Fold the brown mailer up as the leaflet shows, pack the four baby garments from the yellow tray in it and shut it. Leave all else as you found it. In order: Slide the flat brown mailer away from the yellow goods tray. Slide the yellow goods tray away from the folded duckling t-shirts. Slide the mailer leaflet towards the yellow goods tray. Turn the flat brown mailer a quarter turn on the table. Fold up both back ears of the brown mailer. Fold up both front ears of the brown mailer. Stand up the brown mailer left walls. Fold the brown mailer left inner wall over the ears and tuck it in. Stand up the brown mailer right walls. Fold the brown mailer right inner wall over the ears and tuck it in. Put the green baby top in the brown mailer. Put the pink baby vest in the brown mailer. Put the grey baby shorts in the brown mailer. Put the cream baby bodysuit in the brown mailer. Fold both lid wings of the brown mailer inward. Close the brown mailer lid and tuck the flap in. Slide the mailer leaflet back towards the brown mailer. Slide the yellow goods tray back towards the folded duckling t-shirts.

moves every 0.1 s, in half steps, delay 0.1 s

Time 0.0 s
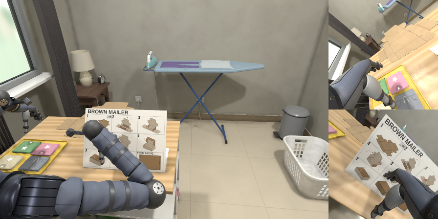C528 R432651434500600500508500600096t515488623i521606624m504606625r487607622l472604602e487646371 L334633473500600500492500400096t515512623i521394624m504394625r487393622l472396602e283642422

hold
R500496500 L500496500
R500486500e500486500 L500486500e500486500
R500472500e500470498 L500472500e500472500
R500460498e500460500 L500458498e500460500
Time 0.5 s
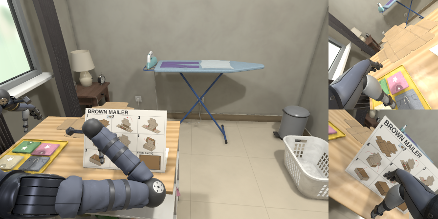C528 R433648434500600500508500600096t515488623i521606624m504606625r487607622l472604602e487643371 L334630473500600500492500400096t515512623i521394624m504394625r487393622l472396602e283639422

R500450498e498458506 L500450498e502454504
R500450500e498458506 L500450500e502454504
R500458500e500458502 L500458502e500458500
R498462500e500460500 L500462500e500462500
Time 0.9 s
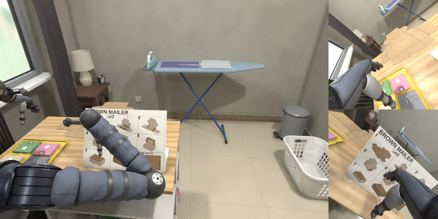C528 R433638434500600500508500600096t515488623i521606624m504606625r487607622l472604602e487636372 L334621473500600500492500400096t515512623i521394624m504394625r487393622l472396602e284631423

R498460500e500460500 L500462498e500462500
R500460500e500460500 L500460498e500460500
R500462500e500462498 L500462500e500462500
R500460500e500462500 L500460500e500460500
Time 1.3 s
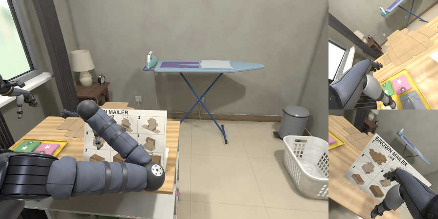C528 R432630434500600500508500600096t515488623i521606624m504606625r487607622l472604602e487627372 L334612473500600500492500400096t515512623i521394624m504394625r487393622l472396602e284623423

R500460500e500460500 L500460500e500460500
R500460500e500460500 L498460500e500460500
R500462500e500460498 L498462500e500462498
R500468500e502462494 L500468500e498464496
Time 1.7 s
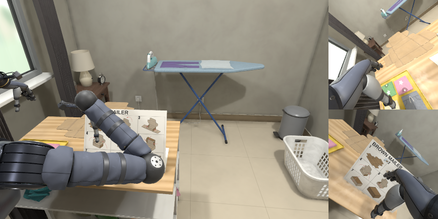C528 R432621434500600500508500600096t515488623i521606624m504606625r487607622l472604602e487618372 L334603473500600500492500400096t515512623i521394624m504394625r487393622l472396602e284614423

R500480500e501472490 L500480500e496474494
R500492498 L500492500
hold
L500500500
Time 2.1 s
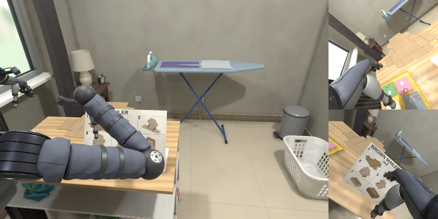C528 R432617433500600500507500600096t515488623i521606624m504606625r487607622l472604602e487612371 L334600473500600500492500400096t515512623i521394624m504394625r487393622l472396602e283609422

hold
hold
E496501
E479503
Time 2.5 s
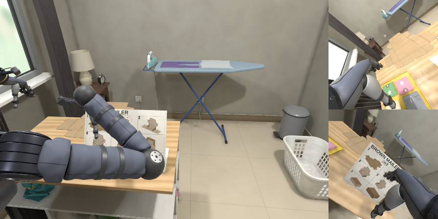C528 R432617433500600500508500600096t515488623i521606624m504606625r487607622l472604602e487612371 L334600473500600500492500400096t515512623i521394624m504394625r487393622l472396602e283609422

E451508
E417513
E387518
E366521
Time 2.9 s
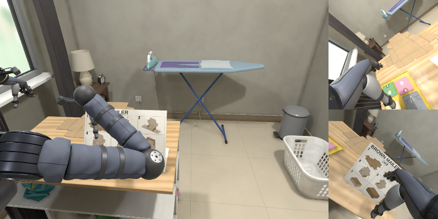C528 R432617434500600500508500600096t515488623i521606624m504606625r487607622l472604602e487612371 L334600473500600500492500400096t515512623i521394624m504394625r487393622l472396602e283609422

E357523
E362522
E379519
E408515
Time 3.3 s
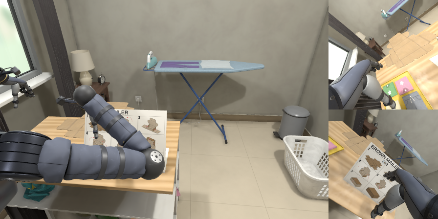C528 R432617434500600500508500600096t515488623i521606624m504606625r487607622l472604602e487612371 L334600473500600500492500400096t515512623i521394624m504394625r487393622l472396602e283609422

E443509
hold
hold
hold
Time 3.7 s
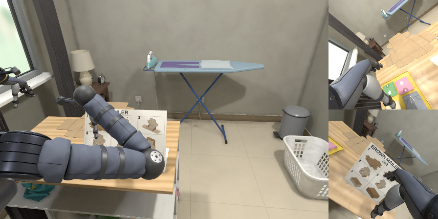C528 R432617434500600500508500600096t515488623i521606624m504606625r487607622l472604602e487612371 L334600473500600500492500400096t515512623i521394624m504394625r487393622l472396602e283609422

hold
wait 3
B500500497
B500500491
R500500500 B500500484
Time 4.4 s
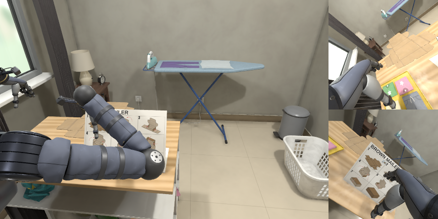C528 R433617433500600500509500600096t515488623i521606624m504606625r487607622l472604602e488612369 L336600473500600500491500400096t515512623i521394624m504394625r487393622l472396602e284609423

B500500478
R503500499 L503500499 B500500471
B500500465
L503500499 B500500459
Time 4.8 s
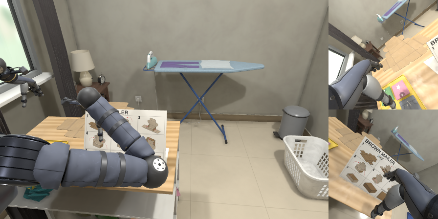C528 R442617426500600500517500599096t515488623i521606624m504606625r487607622l472604602e491612358 L348600475500600500483500401096t515512623i521394624m504394625r487393622l472396602e292609429

B500500453
L502498501 B500500448
B500500443
R500500498 B500500438
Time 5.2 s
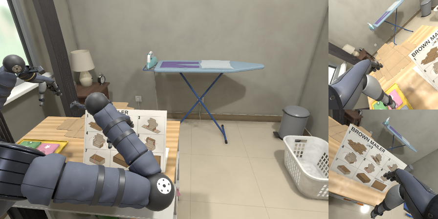C528 R457617413500600500532500595096t515488623i521606624m504606625r487607622l472604602e494612338 L372599475500600500468500405096t515512623i521394624m504394625r487393622l472396602e309608439

B500500434
B500500430
L500500498 B500500427
B500500423
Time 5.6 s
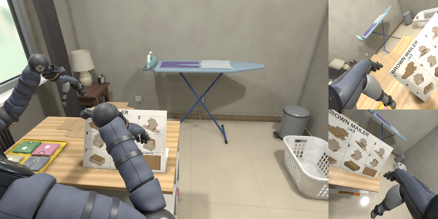C528 R470617394500600500549500587096t515488623i521606624m504606625r487607622l472604602e494612317 L398599471500600500451500413096t515512623i521394624m504394625r487393622l472396602e327608445

R502500498 B500500421
B500500419
B500500417
B500500416
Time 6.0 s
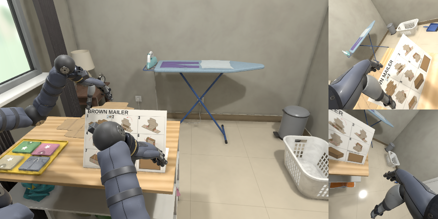C528 R483617365500600500568500573096t515488623i521606624m504606625r487607622l472604602e487612285 L432600457500600500432500427096t515512623i521394624m504394625r487393622l472396602e356609450

B500500416
L502498499 B500500416
B500500416
L499500498 B500500417
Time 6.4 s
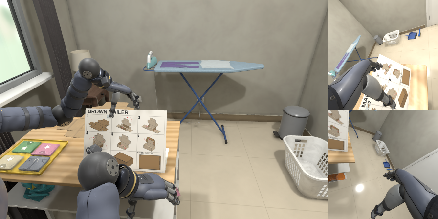C528 R489617329500600500586500550096t515488623i521606624m504606625r487607622l472604602e468612248 L466599432500600500414500450096t515512623i521394624m504394625r487393622l472396602e395608445

B500500419
B500500422
R498498501 B500500425
B500500427
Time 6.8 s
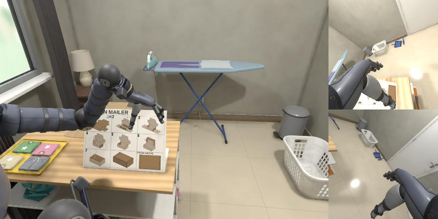C528 R485617298500600500596500528096t515488623i521606624m504606625r487607622l472604602e445612225 L488600404500600500404500472096t515512623i521394624m504394625r487393622l472396602e422609434

B500500431
L499498502 B500500435
B500500440
R499500502 B500500445
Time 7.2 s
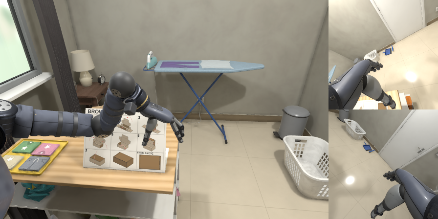C528 R477617274500600500600500508096t515488623i521606624m504606625r487607622l472604602e423612210 L500599377500600500400500492096t515512623i521394624m504394625r487393622l472396602e442608420

L499500502 B500500450
B500500455
B500500461
L499500502 B500500468
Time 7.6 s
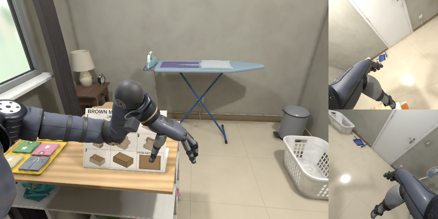C528 R469617260500600500600500496096t515488623i521606624m504606625r487607622l472604602e409612204 L505599359500600500400500504096t515512623i521394624m504394625r487393622l472396602e452608410

R501500503 B500500474
B500500480
L501500503 B500500487
R501498503 L500500504 B500500494
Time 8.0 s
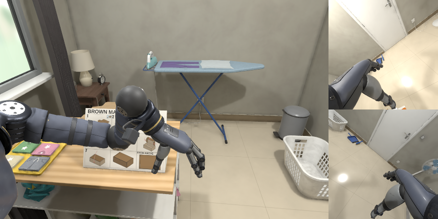C528 R464617252500600500599500488096t515488623i521606624m504606625r487607622l472604602e398612200 L507599348500600500401500512096t515512623i521394624m504394625r487393622l472396602e459609402

B502500498
L499500502 B508500500
B517500500
B525500500
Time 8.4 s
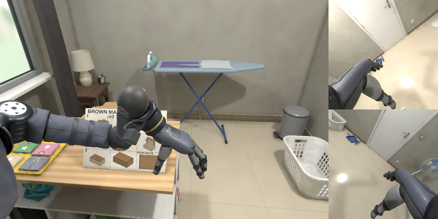C528 R466617252500600500599500487096t515488623i521606624m504606625r487607622l472604602e402612200 L510599348500600500401500512096t515512623i521394624m504394625r487393622l472396602e463609401

B533500500
B540500500
B546500500
B552500500
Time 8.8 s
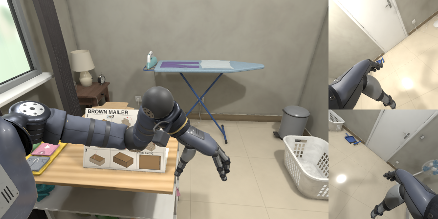C528 R481617250500600500599500487096t515488623i521606624m504606625r487607622l472604602e413612198 L525599346500600500401500513096t515512623i521394624m504394625r487393622l472396602e474609400

B558500500
R503502499 B562500500
B566500500
B568500500
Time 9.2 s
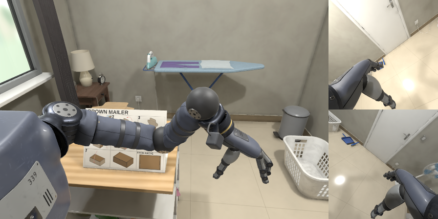C528 R507617246500600500599500487096t515488623i521606624m504606625r487607622l472604602e438612195 L551599342500600500401500513096t515512623i521394624m504394625r487393622l472396602e499609396

B569500499
B570500499
B570500499
B568500500
